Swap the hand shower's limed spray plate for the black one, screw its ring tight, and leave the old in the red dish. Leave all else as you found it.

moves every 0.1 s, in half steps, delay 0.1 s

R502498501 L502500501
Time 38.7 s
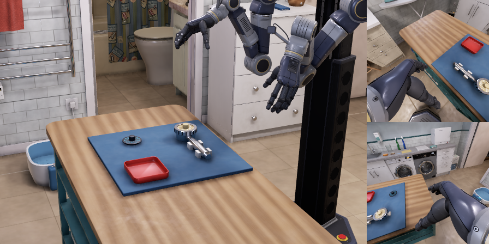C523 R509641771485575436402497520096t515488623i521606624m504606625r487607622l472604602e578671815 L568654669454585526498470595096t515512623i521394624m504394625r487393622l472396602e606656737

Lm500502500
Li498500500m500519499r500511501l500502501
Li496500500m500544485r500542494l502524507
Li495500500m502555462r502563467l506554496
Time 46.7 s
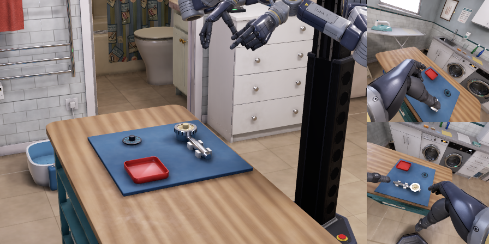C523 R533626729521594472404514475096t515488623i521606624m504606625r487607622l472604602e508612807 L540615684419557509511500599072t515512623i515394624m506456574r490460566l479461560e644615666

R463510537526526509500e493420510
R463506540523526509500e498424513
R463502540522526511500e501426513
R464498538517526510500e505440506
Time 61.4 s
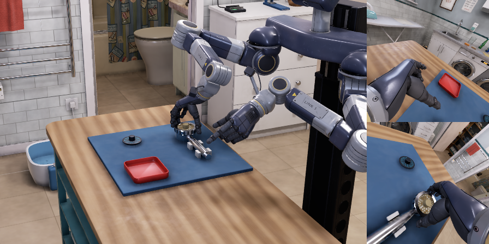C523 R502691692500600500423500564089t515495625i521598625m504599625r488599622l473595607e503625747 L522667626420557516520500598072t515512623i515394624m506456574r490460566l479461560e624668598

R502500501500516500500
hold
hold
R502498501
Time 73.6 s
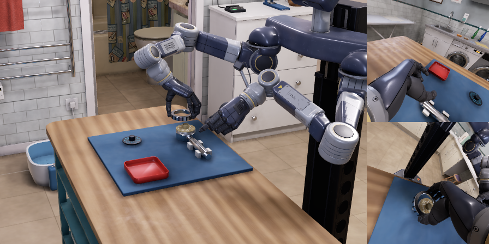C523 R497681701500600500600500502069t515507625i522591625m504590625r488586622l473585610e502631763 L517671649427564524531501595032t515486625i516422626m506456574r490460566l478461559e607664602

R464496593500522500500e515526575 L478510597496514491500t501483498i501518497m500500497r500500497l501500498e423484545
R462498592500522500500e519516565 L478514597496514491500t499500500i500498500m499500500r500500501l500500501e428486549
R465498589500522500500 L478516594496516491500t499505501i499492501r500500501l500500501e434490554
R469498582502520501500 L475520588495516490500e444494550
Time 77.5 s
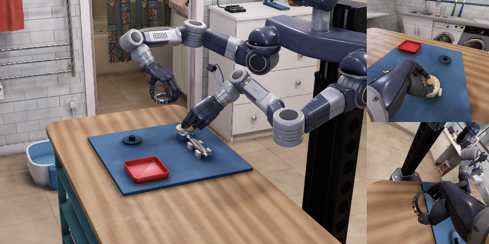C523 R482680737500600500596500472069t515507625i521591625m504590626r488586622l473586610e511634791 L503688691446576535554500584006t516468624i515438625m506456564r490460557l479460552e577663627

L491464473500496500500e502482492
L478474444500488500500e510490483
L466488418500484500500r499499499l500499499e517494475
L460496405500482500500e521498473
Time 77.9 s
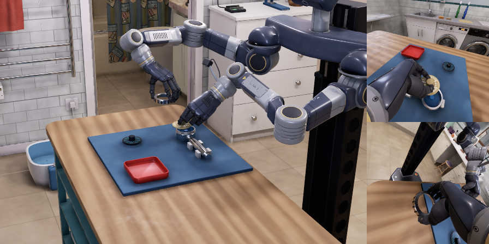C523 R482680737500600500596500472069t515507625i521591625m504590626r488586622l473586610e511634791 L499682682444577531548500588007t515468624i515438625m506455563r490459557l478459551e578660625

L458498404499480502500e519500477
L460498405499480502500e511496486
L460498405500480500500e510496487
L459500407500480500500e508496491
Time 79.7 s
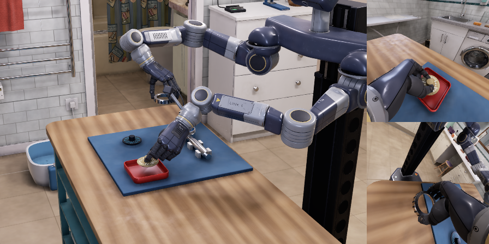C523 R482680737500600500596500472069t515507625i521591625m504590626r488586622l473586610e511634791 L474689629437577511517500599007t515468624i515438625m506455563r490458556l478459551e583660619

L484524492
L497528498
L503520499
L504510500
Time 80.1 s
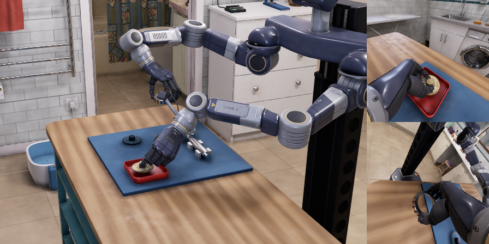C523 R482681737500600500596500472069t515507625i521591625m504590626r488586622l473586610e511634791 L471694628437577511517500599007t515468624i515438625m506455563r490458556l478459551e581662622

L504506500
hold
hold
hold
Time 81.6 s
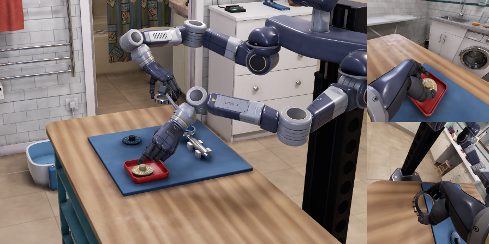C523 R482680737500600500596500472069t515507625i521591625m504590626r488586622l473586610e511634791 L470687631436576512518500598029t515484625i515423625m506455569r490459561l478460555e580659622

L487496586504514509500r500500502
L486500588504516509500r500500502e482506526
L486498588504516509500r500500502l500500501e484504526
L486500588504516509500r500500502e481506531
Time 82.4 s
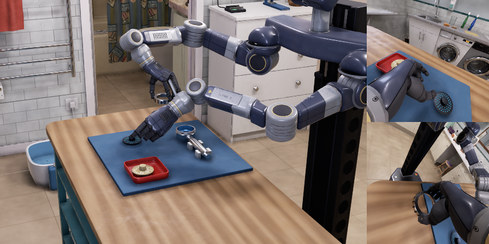C523 R482680737500600500596500472069t515507625i521591625m504590626r488586622l473586610e511634791 L463686669432566531540499592030t515485625i515422625m506456574r490459566l478461560e573662634

L493510550501506505500
L496508533501504503500
L500506519502504501500
L502502508
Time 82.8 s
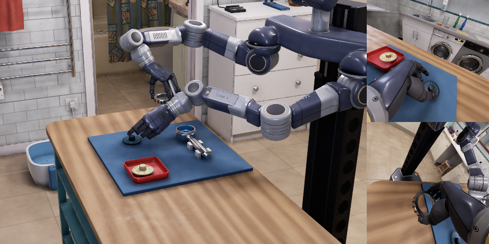C523 R482680737500600500596500472069t515507625i521591625m504590626r488586622l473586610e511634791 L460689681431564535545500589030t515485625i515422625m506456574r490459566l478461560e570664640

hold
hold
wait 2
L495514504t500491500i500508500
L489530507t500488500i500512500
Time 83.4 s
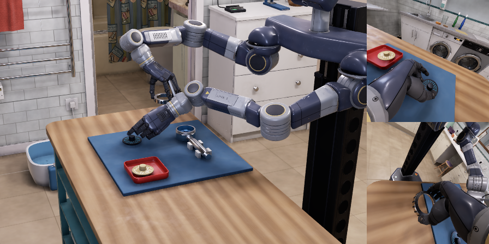C523 R482680737500600500596500472069t515507625i521591625m504590626r488586622l473586610e511634791 L460690682431563536546499589030t515485625i515422625m506456574r490459566l478461560e570664640

L491532506t500488500i500512500
L496524502t500489500i500512500
L502512501t500498499i500503499
L503504499t501494498i501507498m500500498r500500499l500500498
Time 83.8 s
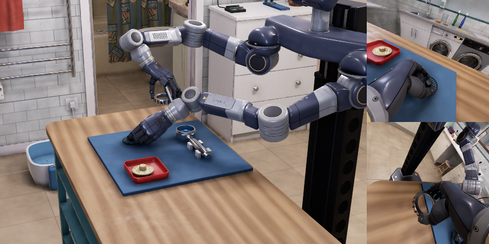C523 R482681737500600500596500472069t515507625i521591625m504590626r488586622l473586610e511634791 L458696683432563536546499589010t515471625i515436626m506456574r490459566l479461560e569667644

Lt501490497i502510497m500500497r500500497l501500497
Lt501489497i502510497m500500497
Lm500500497r500500497l501499497
Li501509497m500500497r500500497
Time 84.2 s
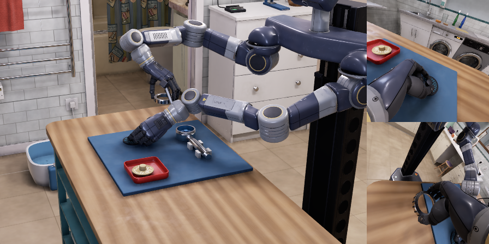C523 R482680737500600500596500472069t515507625i521591625m504590626r488586622l473586610e511634791 L458697683431563536546499589007t515469624i516439625m506456571r490460563l479461557e569667644

Lm500500497l500500498
Lm500500497r500500497l500500498
hold
L503496499m500500497r500499497l500499498
L503488499e497490501
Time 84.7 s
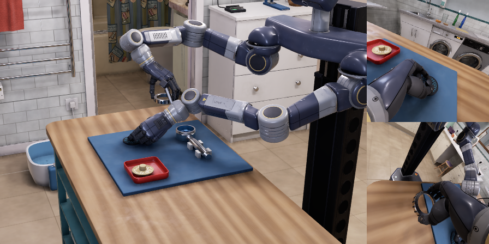C523 R482680737500600500596500472069t515507625i521591625m504590626r488586622l473586610e511634791 L458697683431563536546499589006t516469624i516439625m507456567r490460559l479460554e569667644

L503476499m500500497r500499498l500499498e496484500
L504460500e497482498
L510448499e497478493
L540446496m500499499r500499499l500499499e510482469
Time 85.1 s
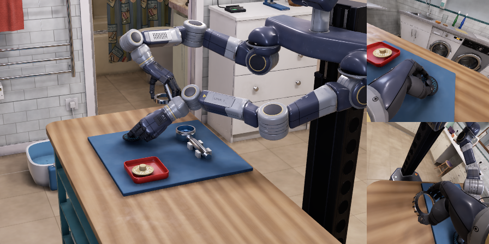C523 R482681737500600500596500472069t515507625i521591625m504590626r488586622l473586610e511634791 L458692683431563536546499589006t515469624i516439625m507456564r490459557l478459552e569665643

L576454495e522496448
L599474492e534508437
L607492493e537514440
L606500495e538514446
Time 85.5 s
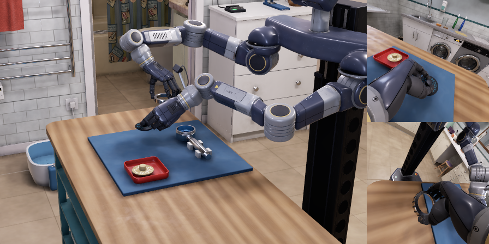C523 R482680737500600500596500472069t515507625i521591625m504590626r488586622l473586610e511634791 L471683682431563536546499589007t515469624i516439625m507455563r490458556l478458551e573663633

L601502496
L585500496
L568500497
Rt500529496l500501499 L546502498
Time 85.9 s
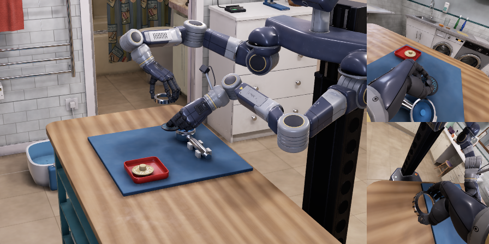C523 R482680737500600500596500472069t515507625i521591625m504590626r488586622l473586610e511634791 L492683681431563536546499589007t515469624i516439625m507455563r490458556l478458551e581666623

L529502499e510498487
L516500500e504496493
L507498500
hold
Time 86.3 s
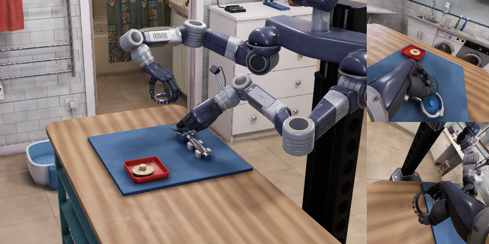C523 R482680737500600500596500472069t514507625i522591625m504590626r488586622l473584611e511634791 L499683681431563536546499589007t515469624i516439625m507455563r490458556l478458551e584667620

hold
hold
L510498518
Rt503529496 L515498537
L517502545
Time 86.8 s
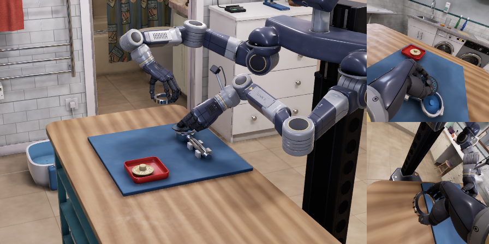C523 R482680737500600500596500472069t514507625i522591625m504590626r488586622l473584611e511634791 L500683682431563536546499589007t515469624i516439625m507455563r490458556l478458551e583667621

L515506540
L513510529e488500516
L508510517
L506510506
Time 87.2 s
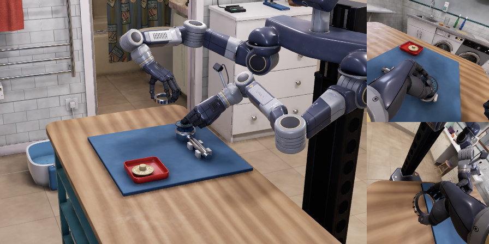C523 R482680737500600500596500471069t514507625i522591625m504590626r488586622l473584611e511634791 L502684691431563536546499589007t515469624i516439625m507455563r490458556l478458551e579668626

L504512500
L503510499
L503508499
L503508499
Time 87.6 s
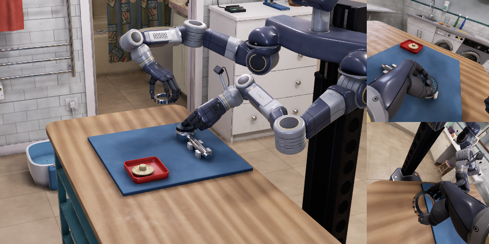C523 R482680737500600500596500472069t514507625i522591625m504590626r488586622l473584611e511634791 L503687691431563536546499589007t515469624i516439625m507455563r490458556l478458551e579669627

L503508499
Rt503529497m499491500
hold
hold
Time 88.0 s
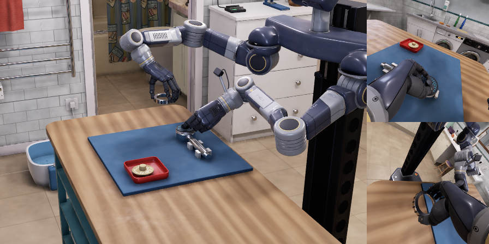C523 R482680737500600500596500472069t514507625i521591625m504590626r488586622l473584611e511634791 L503689691431563536546499589007t515469624i516439625m507455563r490458556l478458551e579670627

Lt500495499i500505499
Lt500501500i500501500
L503496499t500502500i500499500
L503496499t500503500i500497500
L502492501t500503500i500496500
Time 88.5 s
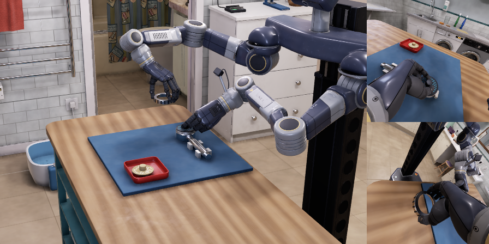C523 R482680737500600500596500472069t515506625i521591625m503590626r488586622l473584611e511634791 L503688691431563536546499589010t515471624i516437625m507455563r490458556l478458551e579670627

L504486500t500507500i500492500m500500502r500501502l500501501
L510472495t500515500i500484500m500501507r500503503l501503503
R505498496 L519458484t500517500i500482500m500502508r500501506l501503505e505480484
R513498480500498500500 L526456453501496503500t500513500m500501507r500501504l501501506e522480464
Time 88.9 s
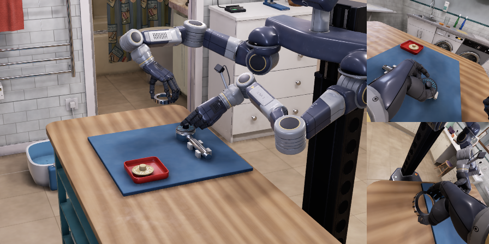C523 R482681737500600500596500471069t515506625i521591625m503590626r488586622l473584611e511634791 L504684691432563536546499589027t515482624i516425625m507456567r490460558l478460553e579669627

R522498457500494500500 L531462423501490503500i500493500m500500505r500500503l500500504e540488447
R531500434501490503500 L531470407501488503500r500500502l500500503e552496442
R537500420499488502500 L531478404501488503500r500500502e561502443
R541500415500486500500e473514448 L529480403500488504500r500500502l500500502e566502446
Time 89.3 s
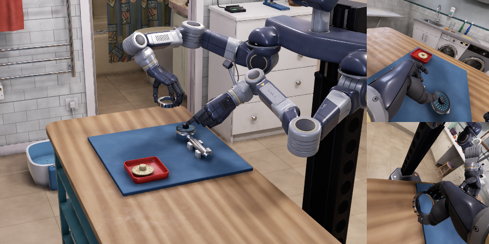C523 R487681726499600500597501477069t515506625i521591625m503590626r488586622l473584610e509634787 L510677674428562532540500592041t515491624i516415625m507457574r490460563l478461558e587666617

R541500415500486500500e473514441 L528482405500488504500r500500502e571504450
R541500415500488500500e478506437 L528482405501488503500r500500502e572504455
R541500415500488500500e480502434 L530482406502488504500e577504458
R539504421498484499500t501530496m501491499e482504430 L531480404501488503500l501500500e575502466
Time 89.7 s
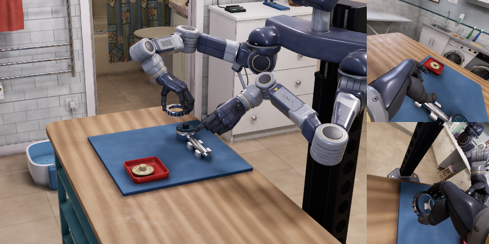C523 R495681707500600501599500487069t515506625i521591625m503590626r488586622l473585610e504636775 L515673652424560525531500595041t515492624i516414625m507456574r490460565l478461560e602667606

R535506428497480501500e486506431 L529480407501488503500e573504472
R525508447499480502500e490508440 L524484419501488503500e561504481
R515510467500482500500e494506456 L519488434501490503500e552502485
R510508483498488499500 L515490453
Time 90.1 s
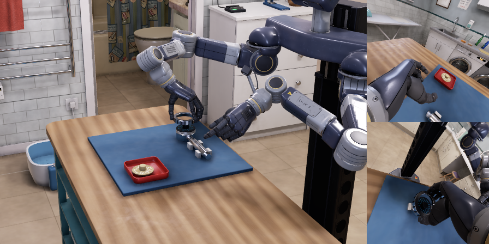C523 R501683693499600500600501501069t515506625i521591625m504590626r488586622l473585610e501637761 L521669633421558519523500597041t515492624i516414625m507456574r490460566l479461560e618667599

R507504493500492500500 L512490470499496502500
R504502498 L507494485
hold
hold
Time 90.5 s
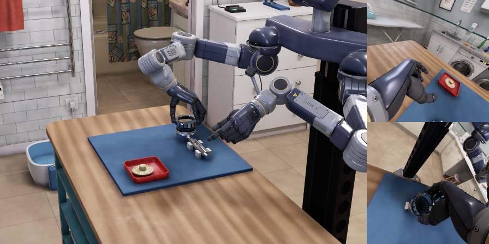C523 R502684691500600500600500506069t515506625i521591625m504590626r488586622l473585610e500637757 L523668626420557517521500598041t515492624i516414625m507456574r490460566l479461560e624668598

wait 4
R501498503 L501500503
hold
hold
hold
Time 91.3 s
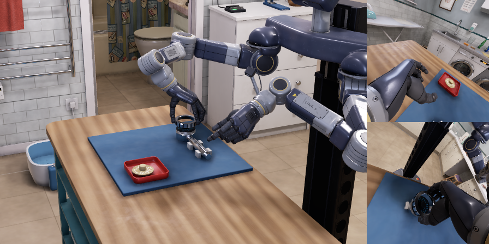C523 R502684692500600500600500506069t515506625i521591625m504590626r488586622l473586610e500637757 L522668627420557517521500598041t515492624i516414625m507456574r490460566l479461560e624668598

R502504501500494500500
R502510501500488500500
R502514501500480500500
R502516501499470502500e501492475
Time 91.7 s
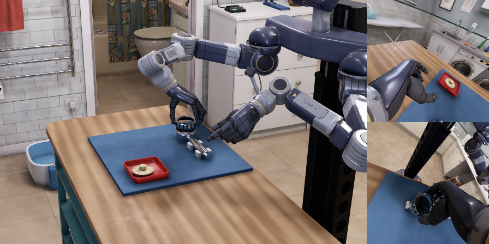C523 R502685692500600500599500510069t515506625i521591625m504590626r488586622l473586610e500638756 L522668627420557517521500598041t515492624i516414625m507456574r490460566l479461560e624668598

R503516499499466502500e503480469
R503514499500464500500e505476465
R503512499500466500500e505480465
R502508501500470500500e504490474
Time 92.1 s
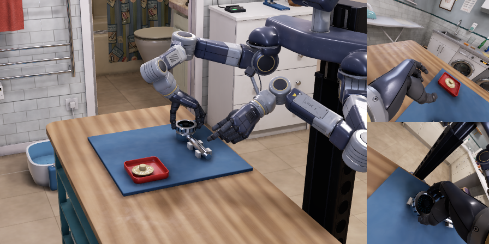C523 R502689691500600500594500534069t515506625i521591625m504590626r488586622l473586610e500635750 L522668627420557517521500598041t515492624i516414625m507456574r490460566l479461560e624668598

R502504501500488500500
R501504503500510500500
R500504504499550502500t497530496m501493500e497504536
R500504504499584502500
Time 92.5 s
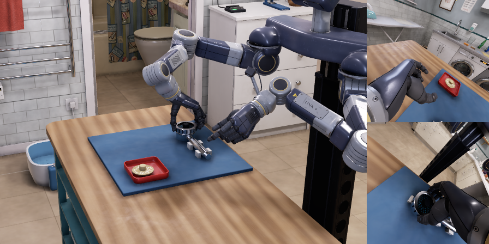C523 R502690691500600500591500542069t516506625i521591625m503589626r488586622l473586610e501634748 L522668627420557517521500598041t515492624i516414625m507456574r490460566l479461560e624668598

R500504504500600500500
R501504503500606500500e508508594
R501504503500606500500t503529497i499479499m501490500
R502502504500606500500e524508602
